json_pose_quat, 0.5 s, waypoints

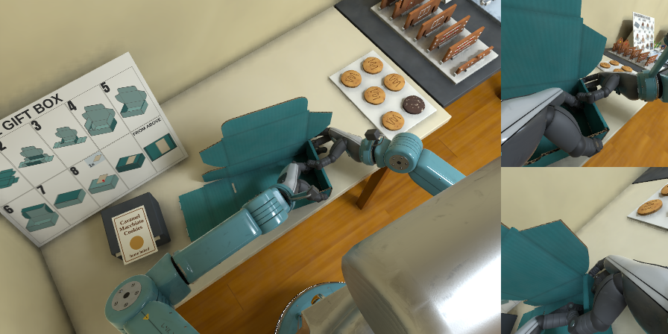R 458 -86 53, 19 95 -26, 86 -29 -41, 41, tips 16 9 117, 16 85 118, 6 43 74. L 376 -69 40, -31 -64 -70, -95 21 23, 75, tips 18 -16 124, 20 -104 125, 0 -107 125. Base. Camera 130 179 900, 39 -14 -91, -47 -88 -6
{"right": {"position": [0.458, -0.086, 0.053], "rotation": [0.478, -0.711, -0.355, -0.374], "gripper": 0.041, "thumb": [0.016, 0.009, 0.117], "index": [0.016, 0.085, 0.118], "middle": [0.006, 0.043, 0.074]}, "left": {"position": [0.376, -0.069, 0.040], "rotation": [0.355, 0.612, -0.691, 0.147], "gripper": 0.075, "thumb": [0.018, -0.016, 0.124], "index": [0.020, -0.104, 0.125], "middle": [0.000, -0.107, 0.125]}, "base": [0.000, 0.000, 0.000]}

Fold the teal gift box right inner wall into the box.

{"right": {"position": [0.458, -0.085, 0.048], "rotation": [0.480, -0.711, -0.354, -0.372], "thumb": [0.013, 0.009, 0.117], "index": [0.015, 0.083, 0.118], "middle": [0.006, 0.044, 0.075]}, "left": {"position": [0.375, -0.072, 0.036], "rotation": [0.361, 0.612, -0.691, 0.138], "thumb": [0.018, -0.017, 0.124], "index": [0.021, -0.104, 0.125], "middle": [-0.003, -0.110, 0.125]}, "base": [0.000, -0.001, 0.000]}
